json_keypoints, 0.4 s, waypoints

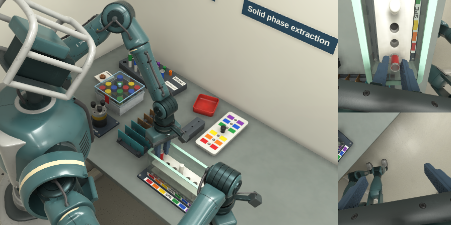R 381 -380 276, 0 0 -100, 0 -100 0, 110. L 393 36 114, -1 -1 -100, -96 -29 2, 23. Base. Camera 59 -855 1188, 27 68 -68, 95 -32 6
{"right": {"points": [381.0, -379.8, 396.5, 381.3, -315.3, 276.2, 381.2, -445.3, 276.7]}, "left": {"points": [394.3, 37.3, 234.2, 372.2, 29.9, 114.6, 413.3, 42.6, 113.9]}, "base": [0.0, 0.0, 0.000]}

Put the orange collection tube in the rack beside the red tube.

{"right": {"points": [381.2, -379.9, 396.6, 381.5, -315.4, 276.3, 381.5, -445.4, 276.8]}, "left": {"points": [395.8, 38.2, 334.6, 370.5, 29.7, 215.0, 418.3, 44.5, 214.3]}, "base": [0.1, -0.1, 0.000]}
